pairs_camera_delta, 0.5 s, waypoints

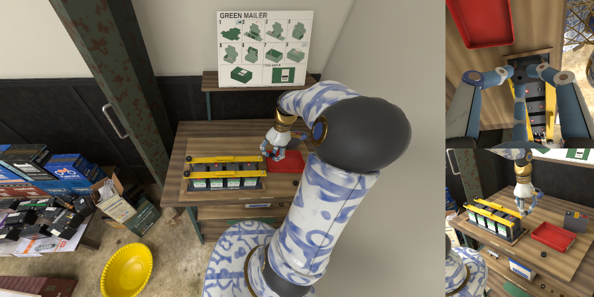R 213 25 690, 1 68 74, -62 58 -53, 21, tips 0 -18 146, 16 9 146, -16 10 145. Base. Camera 1548, 0 -67 -74

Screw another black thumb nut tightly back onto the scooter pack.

position x=-48 y=-7 z=+16 rotation rx=-0.1 ry=-10.9 rz=-11.2 grip=-14 thumb thumb_x=+0 thumb_y=+9 thumb_z=-4 index index_x=-10 index_y=-8 index_z=-5 middle middle_x=+8 middle_y=-7 middle_z=-4 | base forward=+0 left=+0 turn_left=+0.0
